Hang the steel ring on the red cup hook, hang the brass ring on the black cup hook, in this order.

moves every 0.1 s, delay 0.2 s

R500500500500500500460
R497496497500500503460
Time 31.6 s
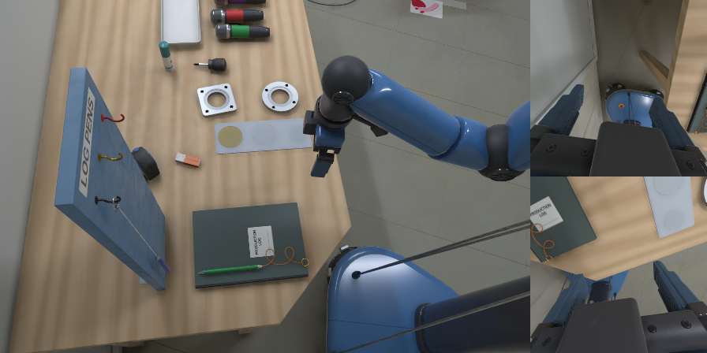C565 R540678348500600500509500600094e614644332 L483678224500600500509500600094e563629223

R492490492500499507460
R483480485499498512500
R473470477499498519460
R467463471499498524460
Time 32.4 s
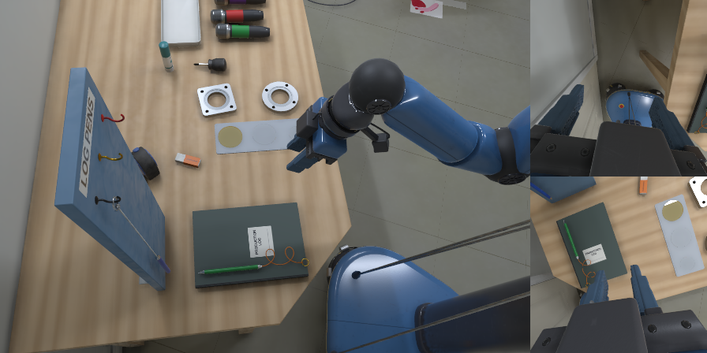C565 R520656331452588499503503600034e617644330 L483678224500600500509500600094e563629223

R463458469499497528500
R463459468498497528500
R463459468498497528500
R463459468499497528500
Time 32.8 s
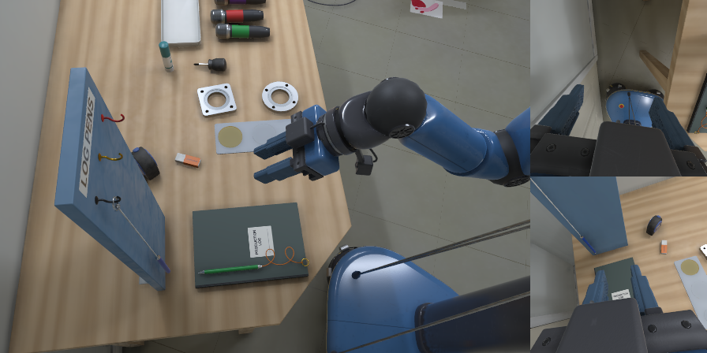C565 R503637317421561495497504600034e616644329 L483678224500600500509500600094e563629223

R463458468499497528500
R464459469499497527500
R465461471499497526500
R472469476500498522500
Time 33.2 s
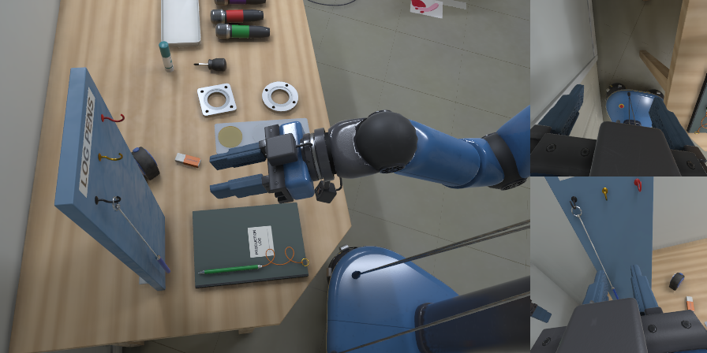C565 R487619303403524491491503600034e611644327 L483678224500600500509500600094e563629223

R481479483500498515500
R490488491500499509500
hold
R500499500
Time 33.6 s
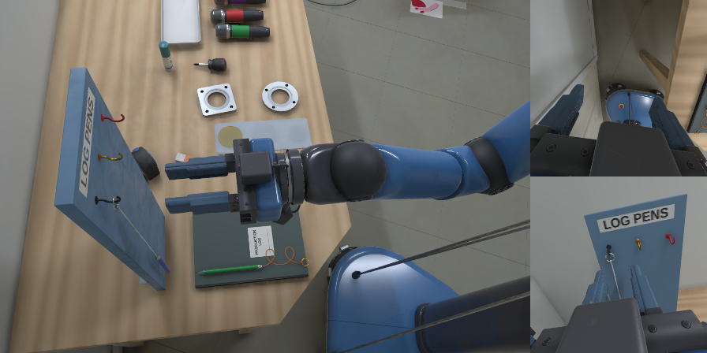C565 R478609296401502488488500599034e605643325 L483678224500600500509500600094e563629223

hold
hold
R497500499
R494500497
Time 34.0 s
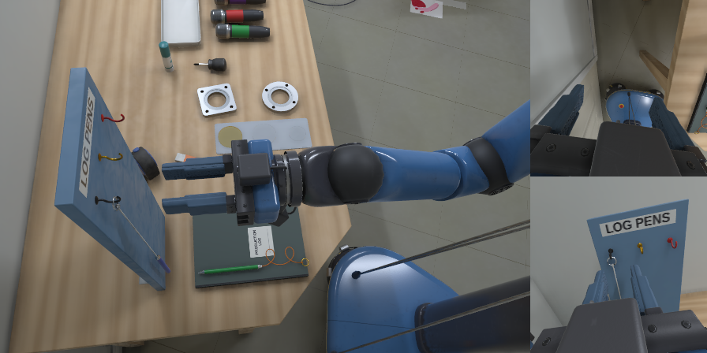C565 R477609296401500488488500599034e605643324 L483678224500600500509500600094e563629223

R488500495
R482501492
R480500491
R481500492
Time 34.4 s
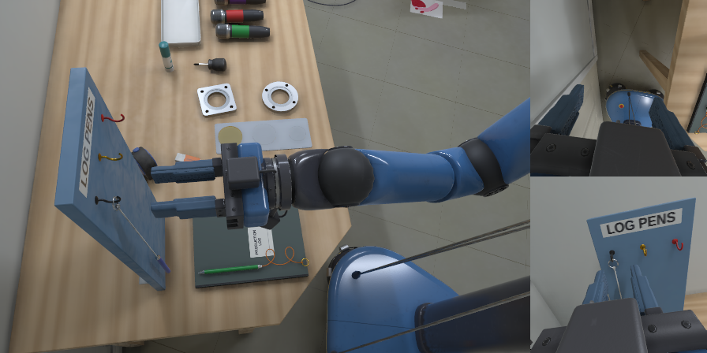C565 R472609294401500489489500599034e600641323 L483678224500600500509500600094e563629223

R483501495
R487500497
R491499499
R494499499
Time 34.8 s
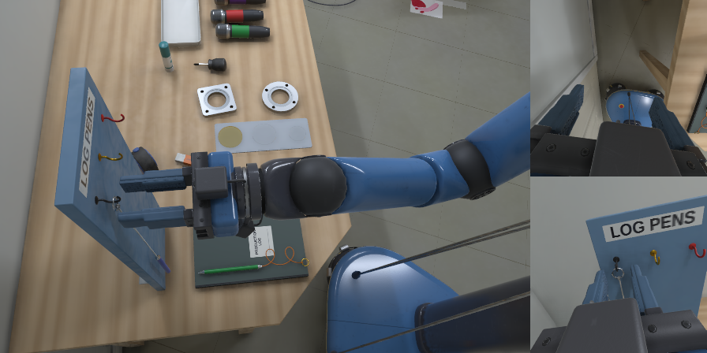C565 R465609291401500489489500599034e594640321 L483678224500600500509500600094e563629223

hold
hold
R500500500500500500479
hold
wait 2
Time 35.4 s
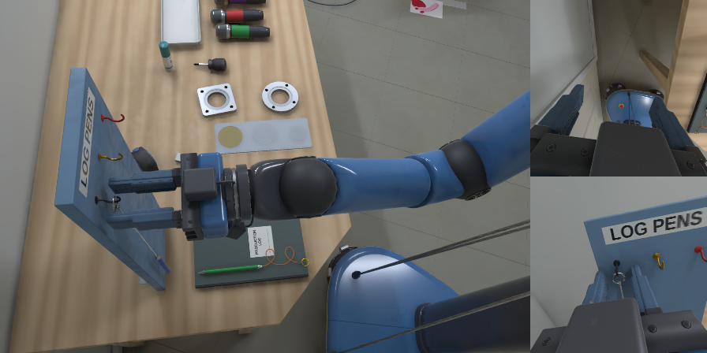C565 R463609291401500488488500599034e592638320 L483678224500600500509500600094e563629223

hold
hold
hold
hold
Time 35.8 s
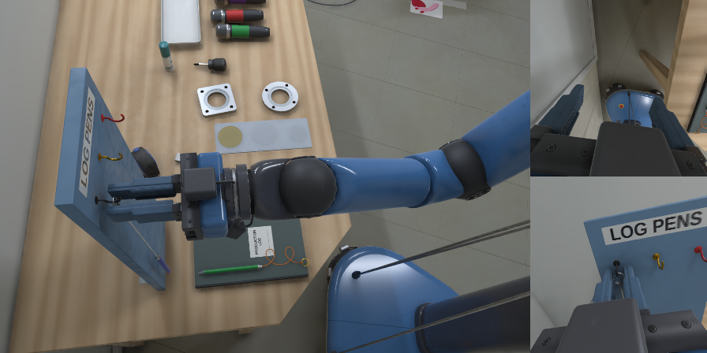C565 R462609291401500488488500599017e592638320 L483678224500600500509500600094e563629223

R500500500500500500496
hold
hold
R501499500501500495500
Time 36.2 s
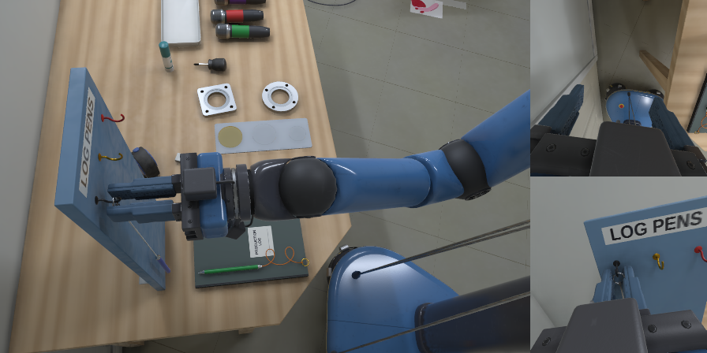C565 R462609291401500488488500599017e592638320 L483678224500600500509500600094e563629223

R501498501501500489500
R502497500502500484500
R502497500503500480500
R502498499503500477500
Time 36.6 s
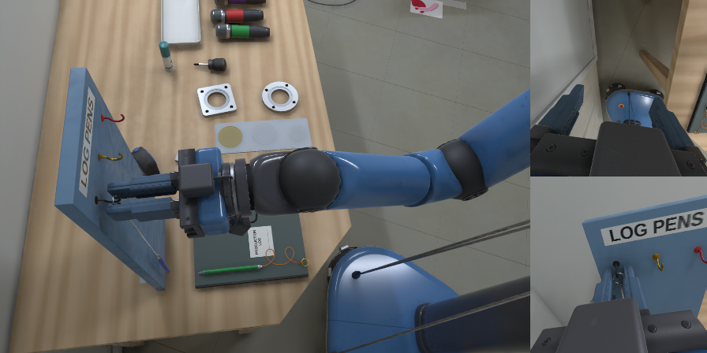C565 R463609291402515489489500599017e588637319 L483678224500600500509500600094e563629223

R503499500503500477500
R503500500503500477500
R502500500503500477500
R502498501503500477500
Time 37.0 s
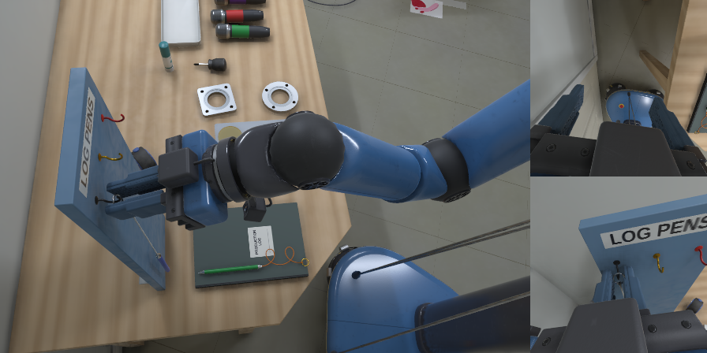C565 R464608291410543490489500599017e579632316 L483678224500600500509500600094e563629223

R503497501503500477500
R503496501503500479500
R503494500502500483500
R504492501501500489500
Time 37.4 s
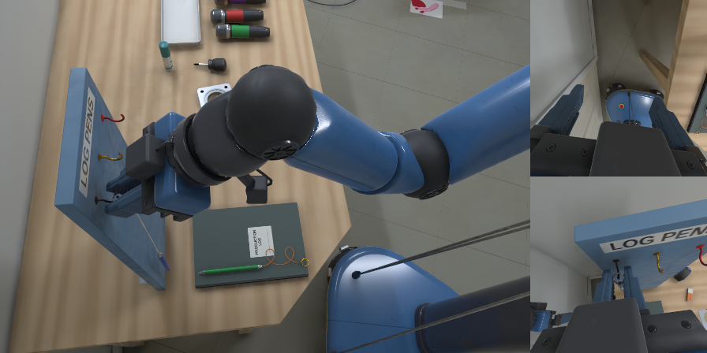C565 R465607291433574492488500599017e561617312 L483678224500600500509500600094e563629223

R505490502501500494500
R506491506
R506491512
R506494521
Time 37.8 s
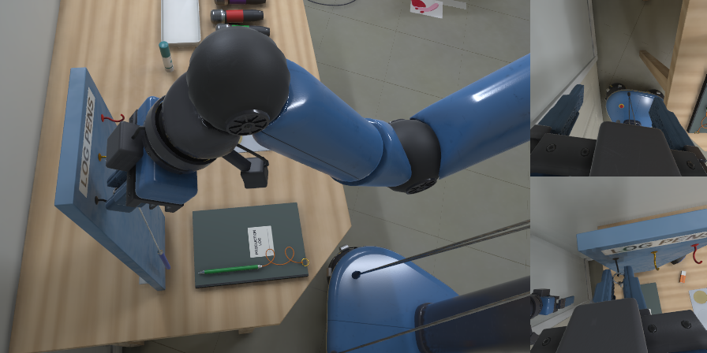C565 R466604292442581493488500599017e556612311 L483678224500600500509500600094e563629223

R503496529
R500498534
R497499535
R493501533
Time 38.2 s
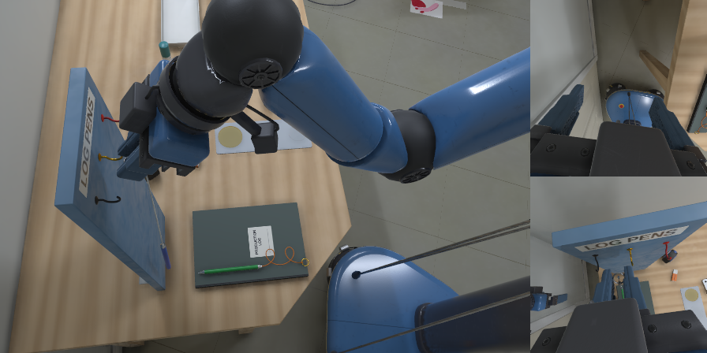C565 R468602302442581493488500599017e556613316 L483678224500600500509500600094e563629223

R491501530
R492500523
R493500516
R496500508
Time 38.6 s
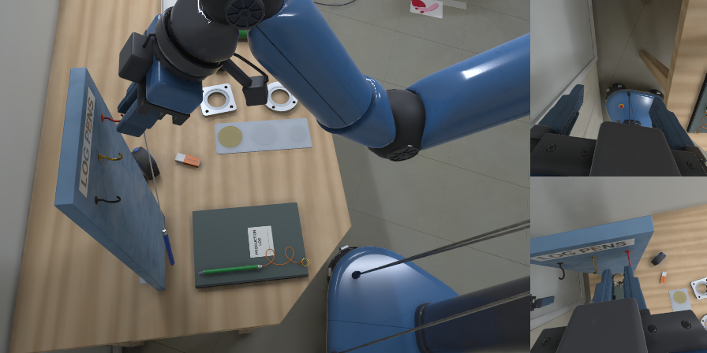C565 R465602317442581493488500599017e554612325 L483678224500600500509500600094e563629223

hold
hold
hold
hold
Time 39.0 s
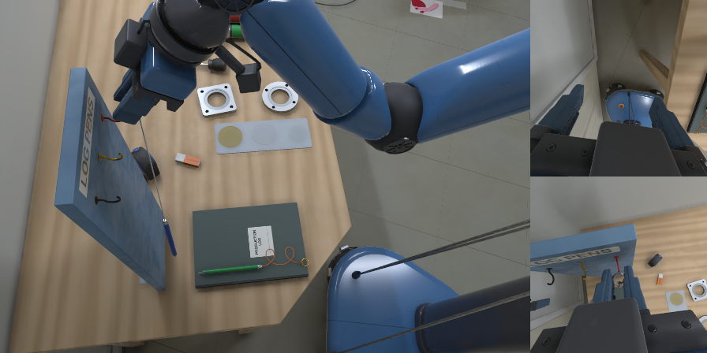C565 R464602319442581493488500599017e554612326 L483678224500600500509500600094e563629223

hold
hold
hold
hold
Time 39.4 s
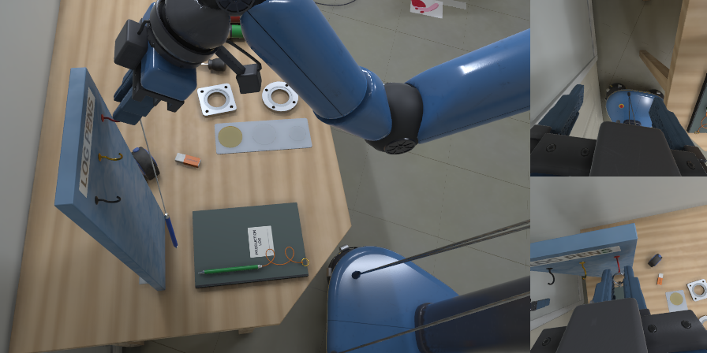C565 R464602319442581493488500599017e554612326 L483678224500600500509500600094e563629223

hold
hold
hold
hold
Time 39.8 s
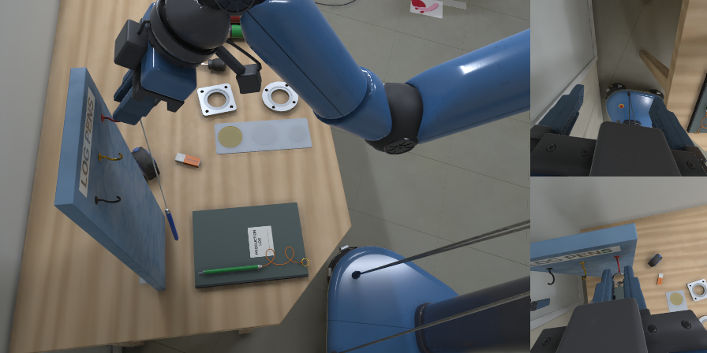C565 R464602319442581493488500599017e554612326 L483678224500600500509500600094e563629223

hold
hold
hold
hold
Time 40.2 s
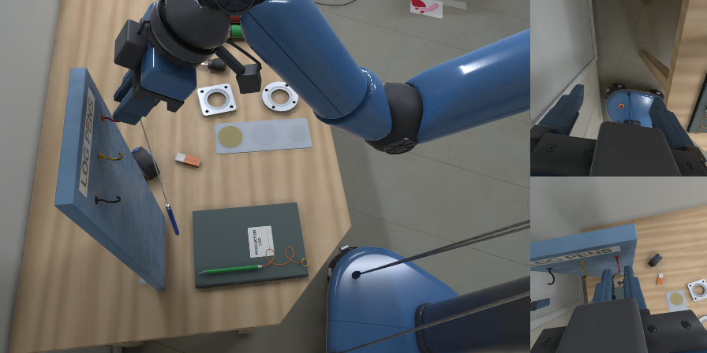C565 R464602319442581493488500599017e554612326 L483678224500600500509500600094e563629223

hold
hold
hold
hold
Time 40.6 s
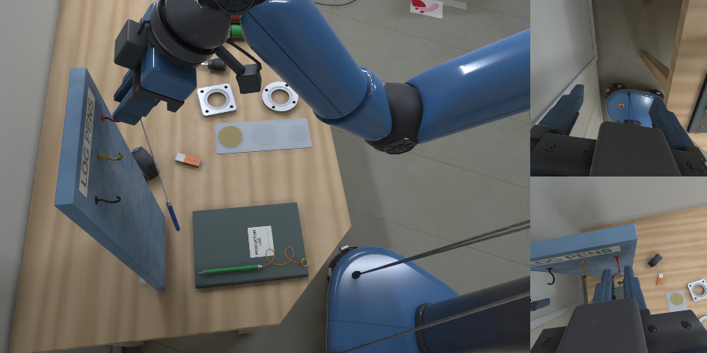C565 R464602319442581493488500599017e554612326 L483678224500600500509500600094e563629223

hold
hold
hold
hold
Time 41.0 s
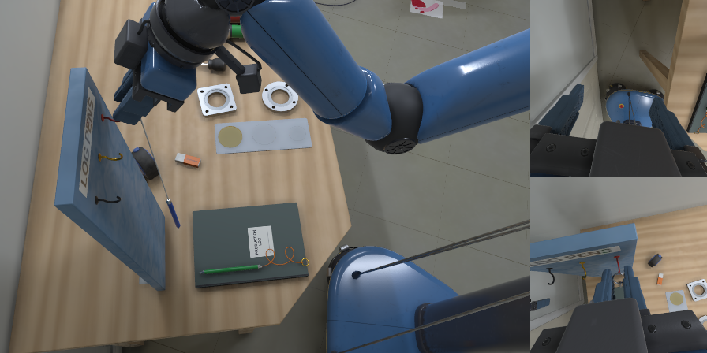C565 R464602319442581493488500599017e554612326 L483678224500600500509500600094e563629223

hold
hold
hold
hold
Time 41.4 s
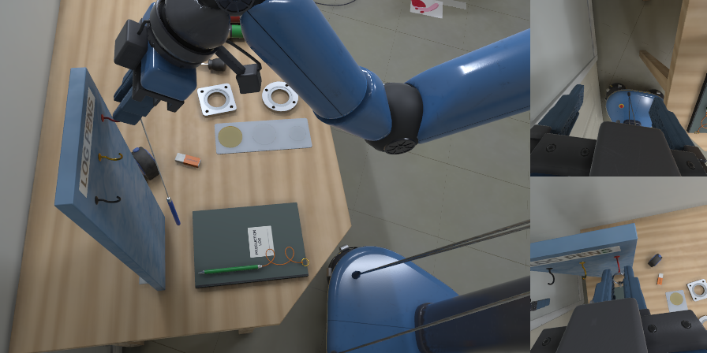C565 R464602319442581493488500599017e554612326 L483678224500600500509500600094e563629223

hold
hold
hold
hold
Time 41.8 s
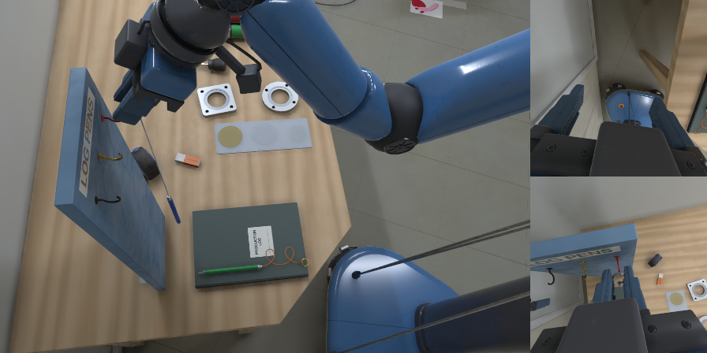C565 R464602319442581493488500599017e554612326 L483678224500600500509500600094e563629223

hold
hold
hold
hold
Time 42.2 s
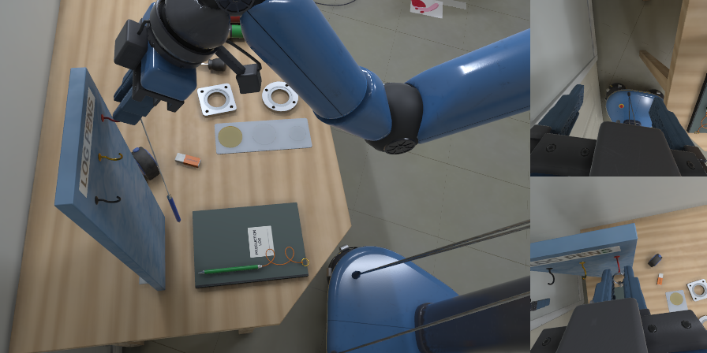C565 R464602319442581493488500599017e554612326 L483678224500600500509500600094e563629223

hold
hold
hold
hold
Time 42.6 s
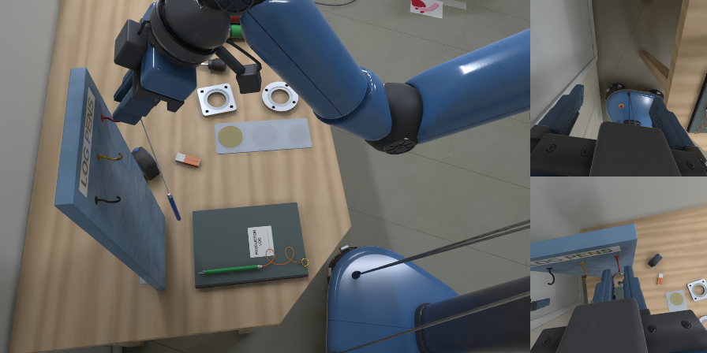C565 R464602319442581493488500599017e554612326 L483678224500600500509500600094e563629223

hold
hold
hold
hold
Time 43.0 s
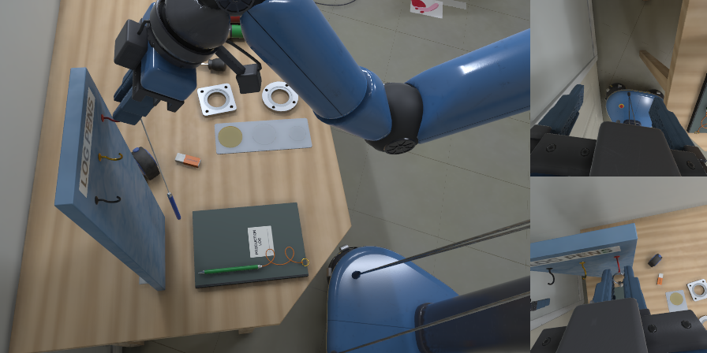C565 R464602319442581493488500599017e554612326 L483678224500600500509500600094e563629223

hold
hold
hold
hold
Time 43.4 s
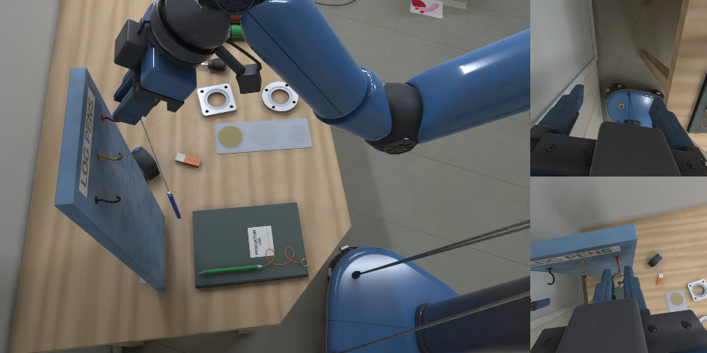C565 R464602319442581493488500599017e554612326 L483678224500600500509500600094e563629223

hold
hold
hold
hold
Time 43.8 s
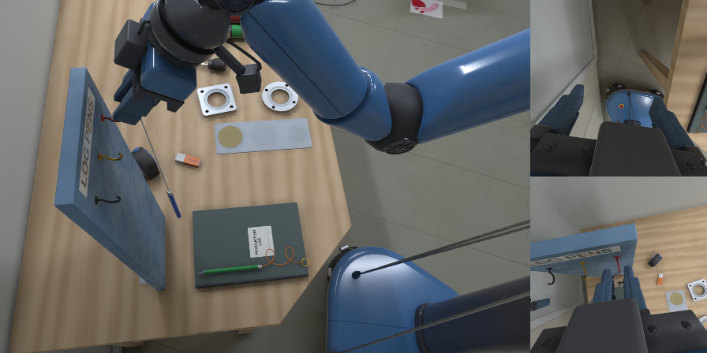C565 R464602319442581493488500599017e554612326 L483678224500600500509500600094e563629223

hold
hold
hold
hold
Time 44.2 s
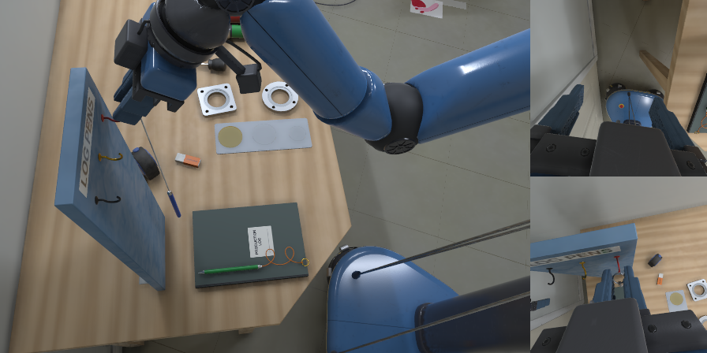C565 R464602319442581493488500599017e554612326 L483678224500600500509500600094e563629223

hold
hold
hold
hold
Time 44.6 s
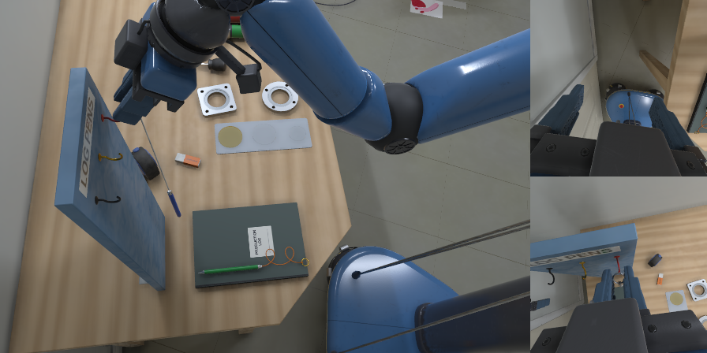C565 R464602319442581493488500599017e554612326 L483678224500600500509500600094e563629223

hold
hold
hold
R499502500500500502500
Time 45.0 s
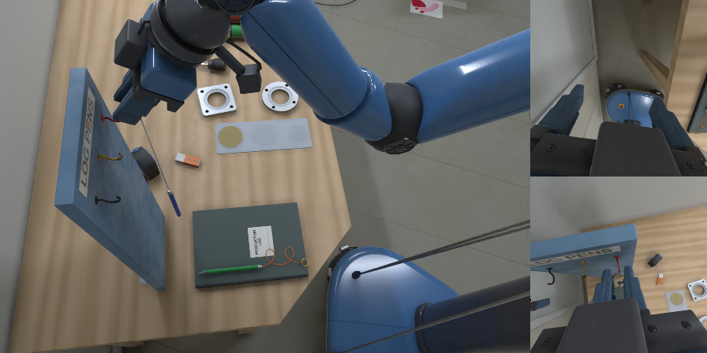C565 R464602319442581493488500599017e554612326 L483678224500600500509500600094e563629223

R497504500500500503500
R496506499499500504500
R495509499499500504500
R496509499499500505500
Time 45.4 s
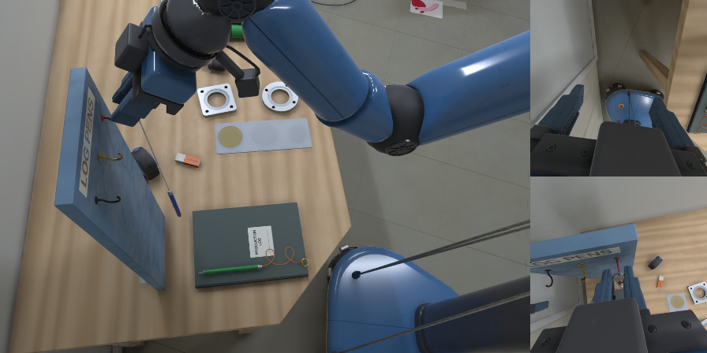C565 R463603319439579493488500599017e554613326 L483678224500600500509500600094e563629223

R498507500499500507500
R499505500499500511500
R499503500498500514500
R499502500498500516500 L501499500
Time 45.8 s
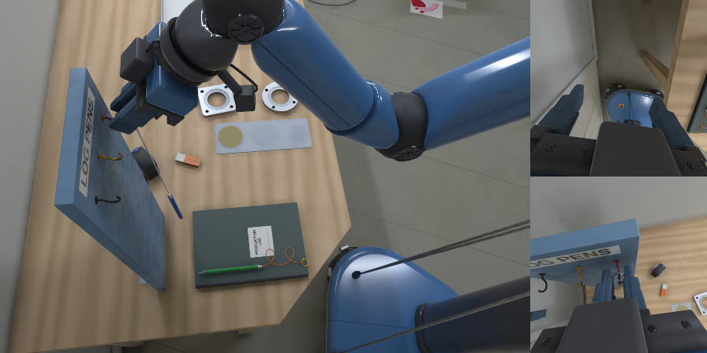C565 R461607319430571492488500599017e561620327 L483678224500600500509500600094e563629223

R498502500498500517500
R498502500498500517500
R499502500498500516500
R499502500498500512500
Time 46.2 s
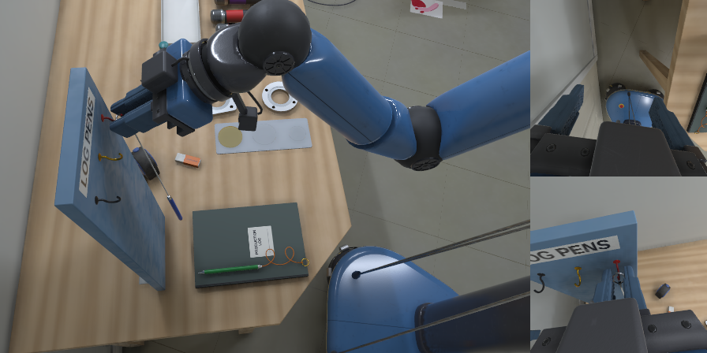C565 R460608319415552490488500599017e572629328 L483678224500600500509500600094e563629223

R500501500498500509518
R500501500499500505500
hold
hold
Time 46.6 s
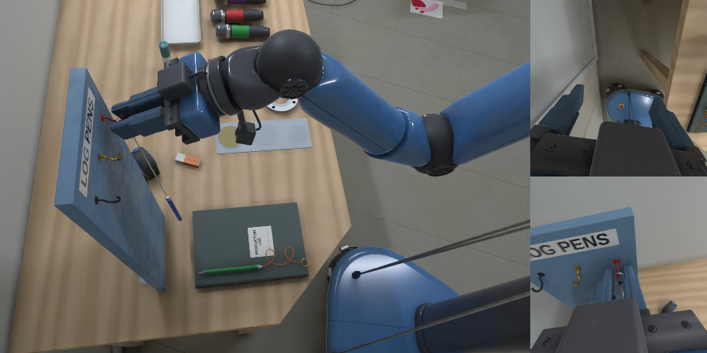C565 R460609319408539489488500599017e579633328 L483678224500600500509500600094e563629223

hold
hold
hold
hold
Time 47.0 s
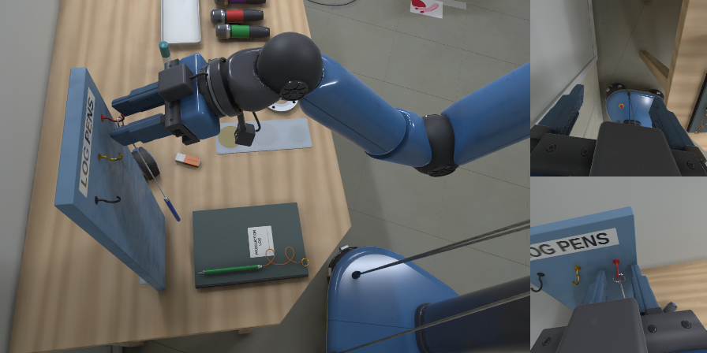C565 R460609319408539489488500599035e579633328 L483678224500600500509500600094e563629223

hold
hold
hold
R504501500
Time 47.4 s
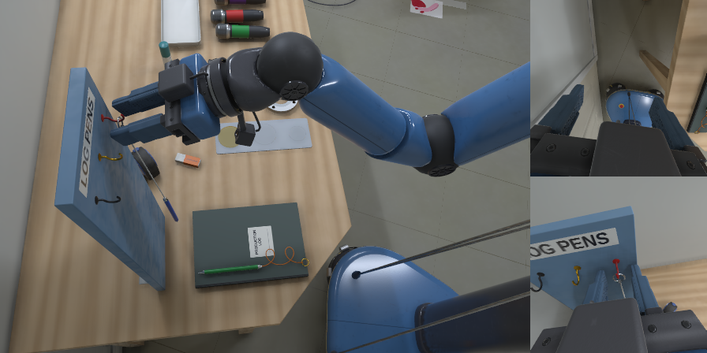C565 R460609319409539489488500599035e579633328 L483678224500600500509500600094e563629223

R510503501
R518509502501500500500
R526515502504498499500
R530524500510495497500
